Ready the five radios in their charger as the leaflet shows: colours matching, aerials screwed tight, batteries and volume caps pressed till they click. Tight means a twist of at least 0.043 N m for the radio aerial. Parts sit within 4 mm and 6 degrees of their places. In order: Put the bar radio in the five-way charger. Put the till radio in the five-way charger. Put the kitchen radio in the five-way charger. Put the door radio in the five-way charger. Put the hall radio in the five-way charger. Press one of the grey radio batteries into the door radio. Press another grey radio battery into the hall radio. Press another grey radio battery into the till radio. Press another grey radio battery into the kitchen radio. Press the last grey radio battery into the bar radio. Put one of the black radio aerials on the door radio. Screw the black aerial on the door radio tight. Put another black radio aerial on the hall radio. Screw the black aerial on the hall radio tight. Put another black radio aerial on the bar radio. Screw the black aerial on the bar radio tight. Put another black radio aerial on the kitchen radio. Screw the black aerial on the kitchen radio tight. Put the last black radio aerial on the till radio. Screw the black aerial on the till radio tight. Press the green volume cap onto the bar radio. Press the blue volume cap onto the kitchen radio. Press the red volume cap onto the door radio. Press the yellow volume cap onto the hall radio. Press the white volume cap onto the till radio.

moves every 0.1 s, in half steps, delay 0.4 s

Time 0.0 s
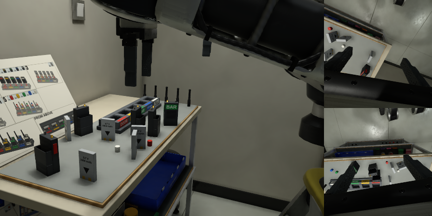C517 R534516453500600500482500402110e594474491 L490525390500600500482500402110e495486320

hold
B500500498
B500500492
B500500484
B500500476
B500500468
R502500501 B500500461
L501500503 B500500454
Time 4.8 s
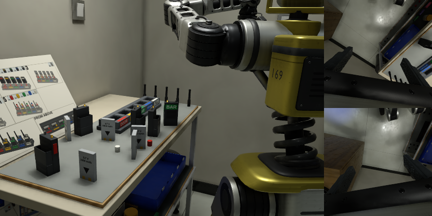C517 R652516494500600500400500491110e705474443 L579526520500600500400500491110e513486493

B523500500
B510500500
B502500503
B499500511
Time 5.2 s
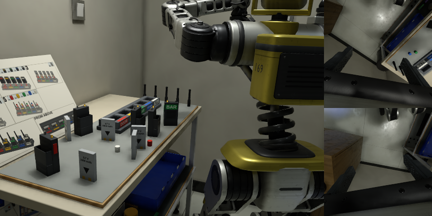C517 R650516516500600500400500491110e702474466 L577526541500600500400500491110e511486516

B500500521
B500500531
R497500501 B501500541
B501500550
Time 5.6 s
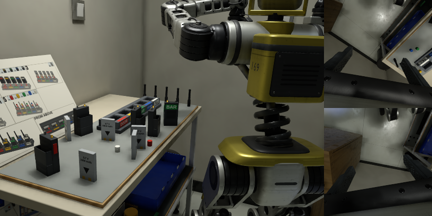C517 R649516520500600500400500491110e702474472 L576525545500600500400500491110e510486522

L498500499 B500500557
R499500502 B500500564
B500500570
L498500499 B500500574
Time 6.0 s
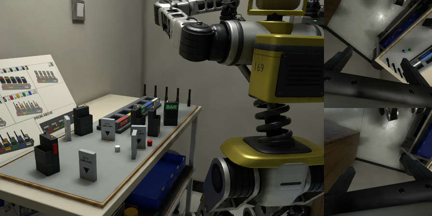C517 R641516526500600500402500481110e699474482 L566525544500600500402500480110e503486515

B500500578
B500500580
R498500499 B500500581
B500500581
